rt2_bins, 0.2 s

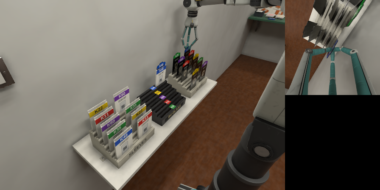R 562 -623 242, -2 0 -100, 100 0 -2, 0, tips 0 -7 199, 5 3 199, -4 3 199. Base. Camera 65 448 698, 51 -61 -60, -76 -65 0

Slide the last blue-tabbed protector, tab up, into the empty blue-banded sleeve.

0 128 128 133 128 128 128 241 128 128 128 128 128 128 128 128 128 128 128 128
